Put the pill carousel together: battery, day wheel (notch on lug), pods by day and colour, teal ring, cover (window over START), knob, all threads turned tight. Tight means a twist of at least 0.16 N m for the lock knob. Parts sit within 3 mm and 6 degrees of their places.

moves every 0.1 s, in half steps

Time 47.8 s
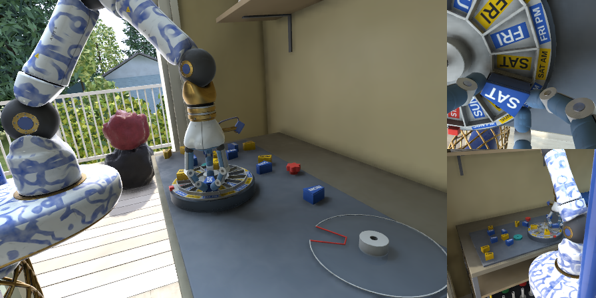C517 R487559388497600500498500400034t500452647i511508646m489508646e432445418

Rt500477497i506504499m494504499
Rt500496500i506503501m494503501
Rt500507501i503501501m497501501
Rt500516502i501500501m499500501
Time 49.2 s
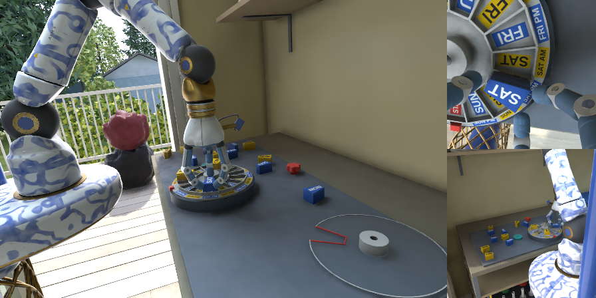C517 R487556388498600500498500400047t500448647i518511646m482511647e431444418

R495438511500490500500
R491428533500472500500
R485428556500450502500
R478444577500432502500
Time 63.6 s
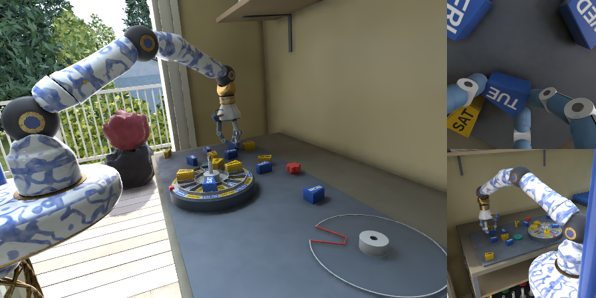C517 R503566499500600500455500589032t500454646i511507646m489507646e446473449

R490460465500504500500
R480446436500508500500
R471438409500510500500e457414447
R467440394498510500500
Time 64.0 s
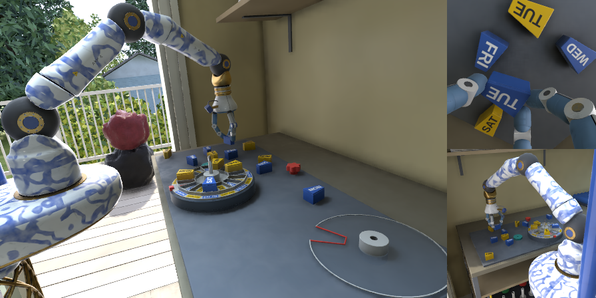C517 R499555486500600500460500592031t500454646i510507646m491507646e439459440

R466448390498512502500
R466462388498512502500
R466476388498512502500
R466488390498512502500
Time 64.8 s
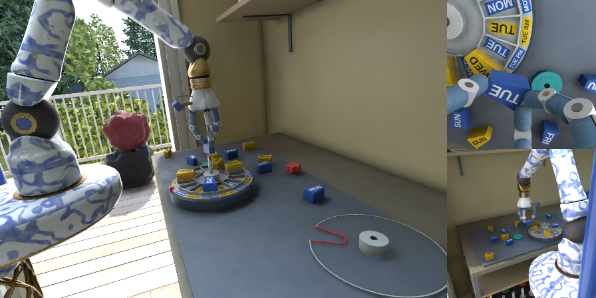C517 R486546440501600499476501597029t500455646i510506646m492507645e420438416

R486524454498504502500
R495518478
hold
hold
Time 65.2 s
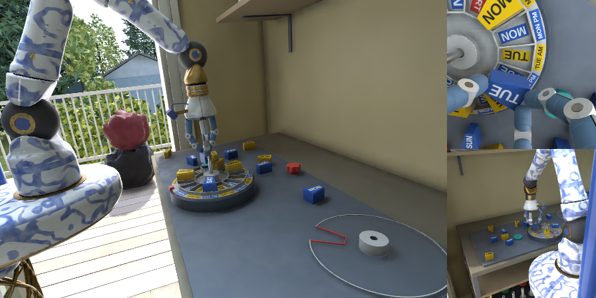C517 R483550431500600498479502598029t500455646i510506646m492507645e420438415

hold
R502500500502506502500
R504504501503508503500
R506514499503506503500
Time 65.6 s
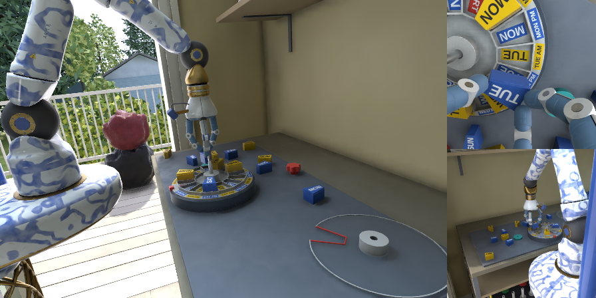C517 R484551431499600499482500598029t500455646i510506646m492507645e421438415

R504520499503506503500
R502522500
R500522500
R498518500
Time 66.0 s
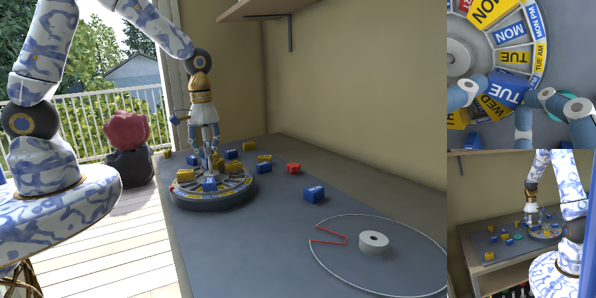C517 R484555431497600501485499599028t500454646i510505646m494506644e425440415

R500518502t500502501i503502502m490501505
R502516502i504504503m483499506
R502516500t500504501i504505502m480498506
Rt500507500m480497504
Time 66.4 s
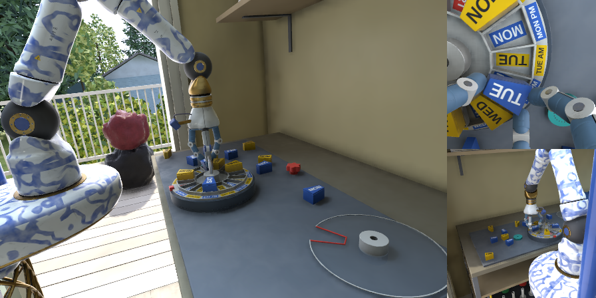C517 R484557431497600501485499599037t500453647i513508648m486508648e426441416

Rt500509499i501500499m489496502
Rt500508498i498496498m501497500
hold
Rt500497499i496495498
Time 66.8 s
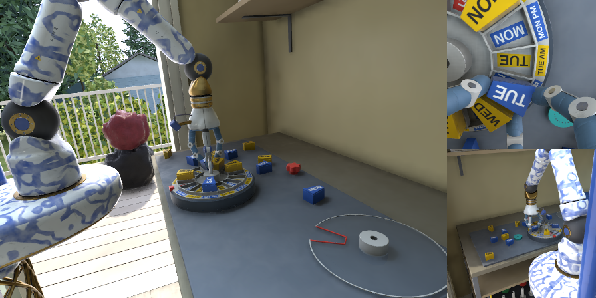C517 R484558431497600501485499599042t500457647i515511648m475505650e426441415

R500494500t500495499i493491497
R500486500t500495499i492489496
R500484500t500499500i492489496
R500488500t500505501
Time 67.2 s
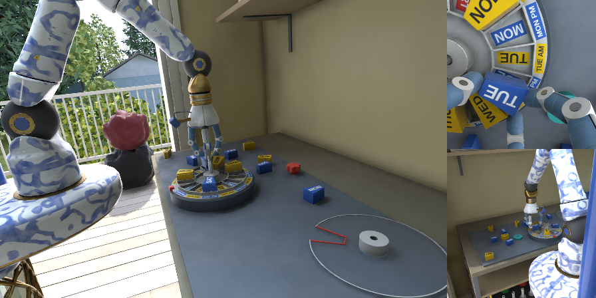C517 R484556431498600501485499599040t500449646i510504646m478504649e425440415

R500492500t500510501i497496498
hold
hold
hold
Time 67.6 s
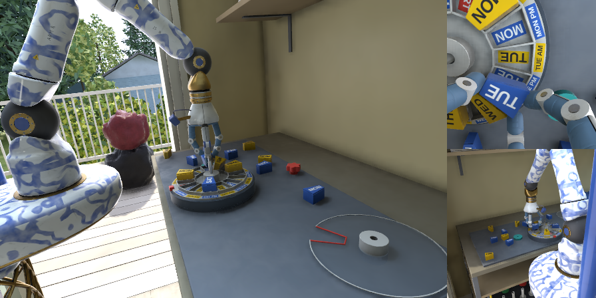C517 R484555431497600501485499599038t500451647i508506646m478504649e424439415

R506500499498504526500
R510502500495510548500
R510508500496506536500
R502510500i506502501
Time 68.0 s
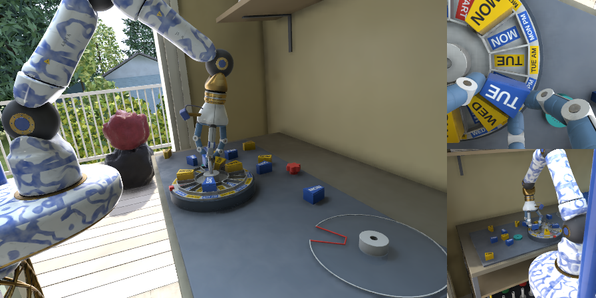C517 R485555431475597499489499599038t500452647i508506646m479505649e435447417

R496512499i510503501
R500514500i510502501
R500512498t500503500i506498500m500497500
R500508498t500501500i499495499
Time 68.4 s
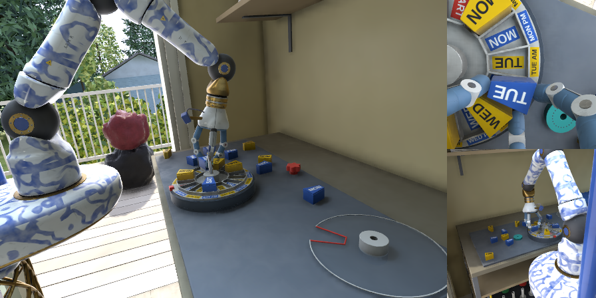C517 R485558431474597499489498599042t500457647i519510648m479506650e437448417

Ri493494498
hold
Rt500502500i495496499m499497500
Ri499497500m498497500
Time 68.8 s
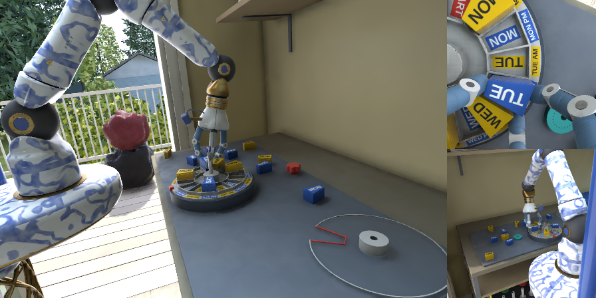C517 R485558431474597499489498599040t500455648i515507647m480505649e437448417

Ri501497500m497497500
R498498498t500504500i502497500
R500490498m496497501
R500486498
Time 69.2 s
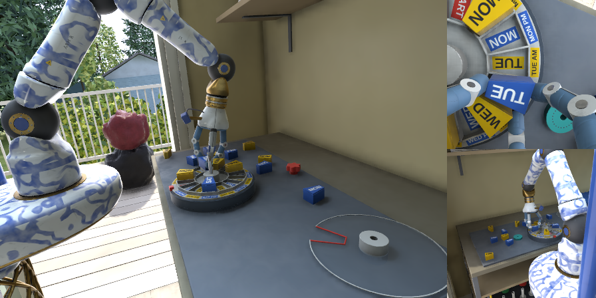C517 R485557431474597499489498599042t500456648i518508648m477505650e437448417

R500486500
R500490500m500498500
hold
Ri498497499m500499500
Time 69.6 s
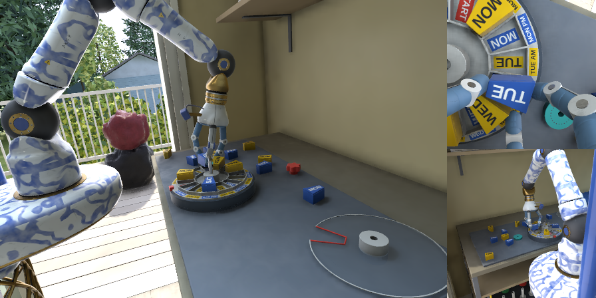C517 R485555431474597499489498599043t500456648i519508649m476503651e436447417

Rm499498500
hold
R502500498498508498500
R505500495499518494500
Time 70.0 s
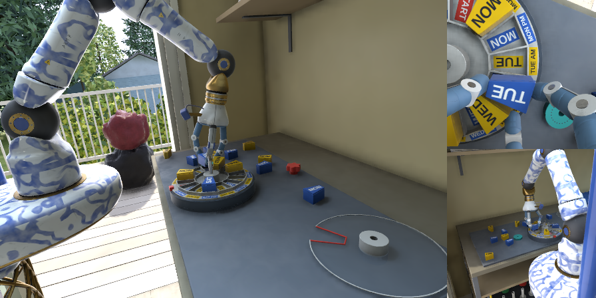C517 R485555431475597499492499600044t500456648i519508649m475503651e436447417

R505500495500520492500
R505500495499516494500
R505504497500510498500m498496500
R503510497
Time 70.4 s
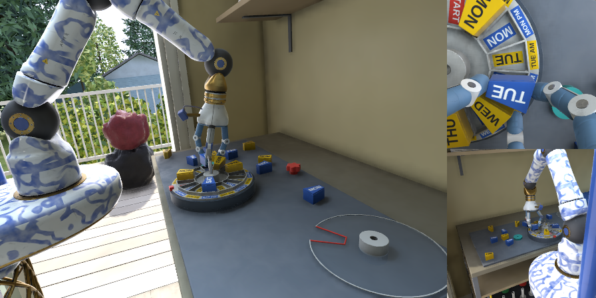C517 R486555431479598502503499600043t500456648i519508649m476505651e434446416

R501514496
R499516496t500502500
R499516496i499498500
R499514496
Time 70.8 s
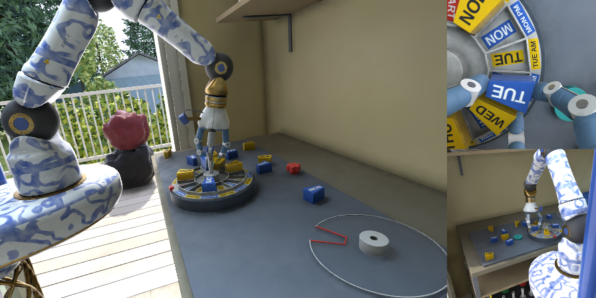C517 R486558431479598502503498600043t500456648i519508649m476506651e435447416

R499514496m497495500
R497514495498502502500m495495501
Rm494496501
Rm496495501
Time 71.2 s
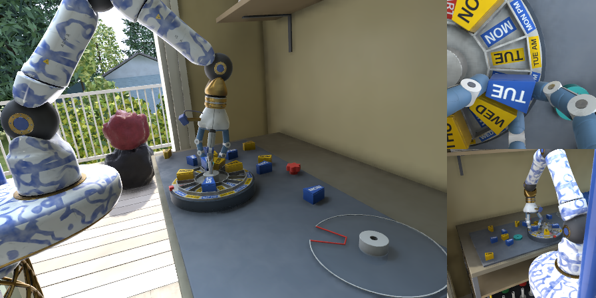C517 R487558431481598502504498600042t500456648i519508649m478506651e435446417

hold
R495508495499500504500
R495502495
R497498495
R497494495
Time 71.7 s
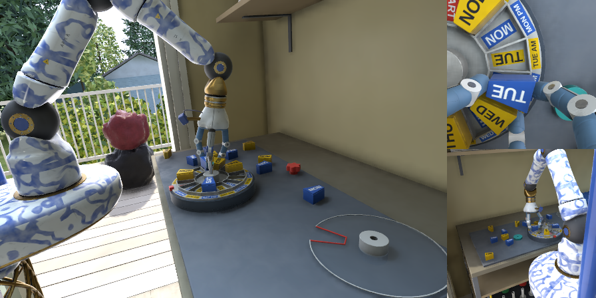C517 R486558431480598502504499600044t500456648i519508649m476506652e435446416

R499494496m499494499
Rm501494499
Rm502495499
Ri498498499m502495499
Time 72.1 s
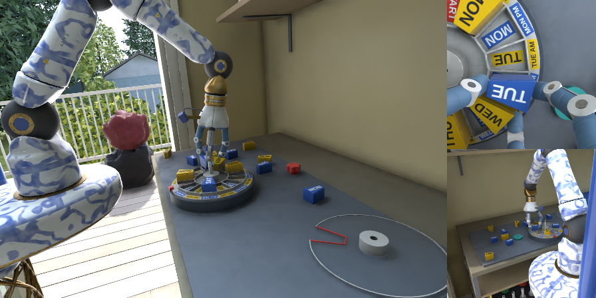C517 R486557431479598502504499600044t500456648i519508649m476505652e435446416

hold
Rm495506499
Rm496508499
Rm497509499
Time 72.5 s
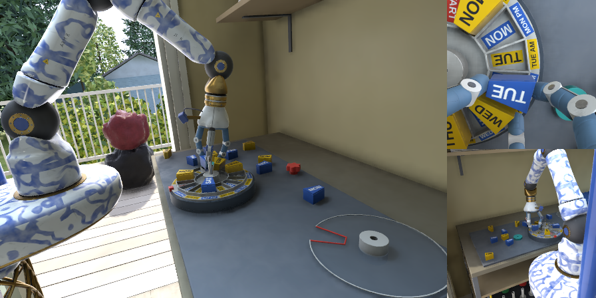C517 R486557430479598502504499600045t500456648i519508649m474509651e435446416

Rm494505500
Rm495501500
Rm497499501
hold
hold
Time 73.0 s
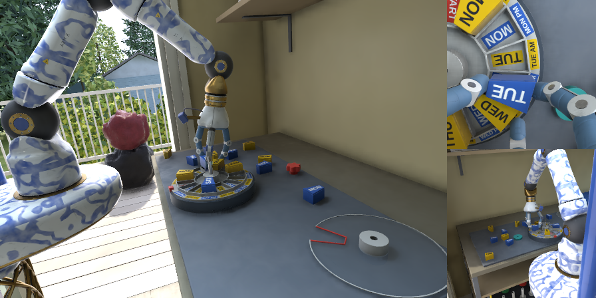C517 R486557430479598502504499600049t500456648i519508649m469512652e435446416

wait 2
Rm496508498
hold
Rm496507498
Rm494504498
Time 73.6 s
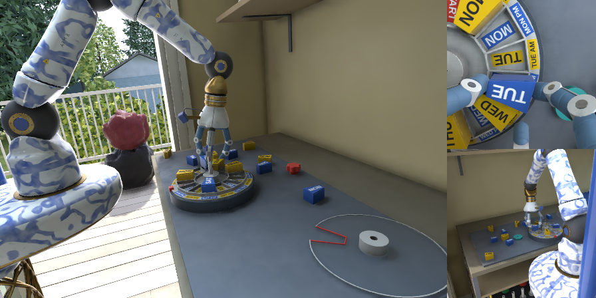C517 R486557430479598502504499600053t500456648i519508649m467519650e435446416

Rm494504497
hold
hold
hold
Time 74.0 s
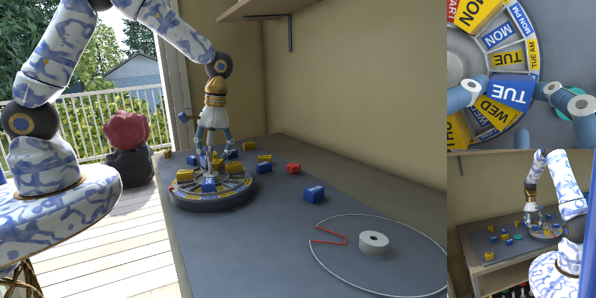C517 R486557430479598502504499600058t500456648i519508649m460523647e435446416

hold
R500498498498502498500
R501498496497504497500
R501500496497502497500
R500502498497502497500
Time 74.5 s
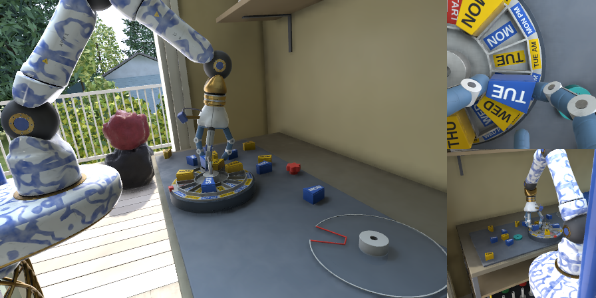C517 R486557430481598500506501600058t500456648i519508649m460523647e434446417

hold
R500502500
R500506498
R500508498
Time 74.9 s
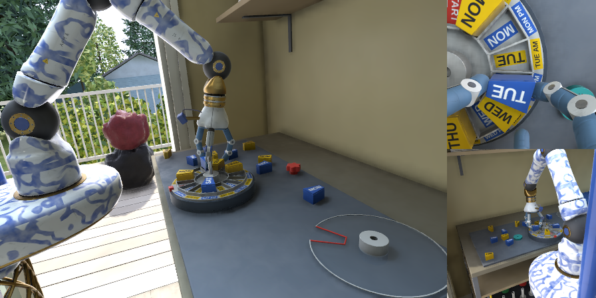C517 R486558429482598500506502600058t500456648i519508649m460523647e434446417

R500510500
R500510500
R500506500
R500504500
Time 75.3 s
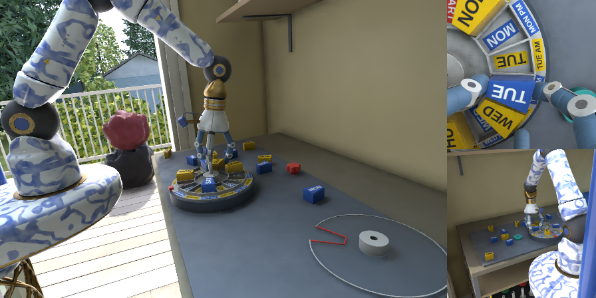C517 R486560429482598500506502600058t500456648i519508649m460523647e435447417

hold
hold
hold
Rt500483499i508505500m501499499
